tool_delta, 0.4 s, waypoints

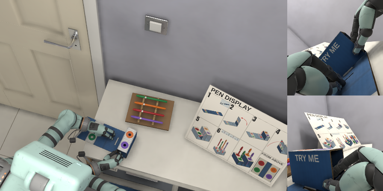R -54 1653 581, 42 46 78, 89 -36 -27, 0, tips 16 33 103, 18 44 105, 2 39 103. L -88 1668 654, 64 76 -14, -74 65 17, 0, tips 11 -42 102, 18 -42 106, 3 -44 105. Base. Camera 1678, 3 89 46, 100 -3 0

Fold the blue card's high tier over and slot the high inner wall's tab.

R500499500501500501500t491523487i498484492m502493495 L501505507498501500500t502501500i500506497m501505499 B500500500
